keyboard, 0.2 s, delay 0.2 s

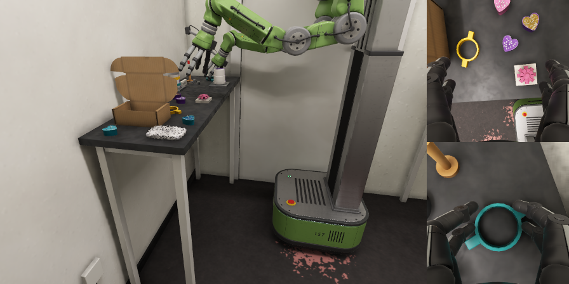R -24 290 1561, -48 83 27, 49 0 87, 46, tips 18 -34 146, 18 28 145, -18 44 147, -18 -43 147. L -85 165 1031, -42 91 5, 36 11 92, 126, tips 18 74 147, 18 -74 147, -18 -74 147, -18 74 147. Base. Camera 1115, -1 43 90, 100 3 0

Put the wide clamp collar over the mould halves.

R> d1 r35 s1 e1 z20 middle 0 -1 0
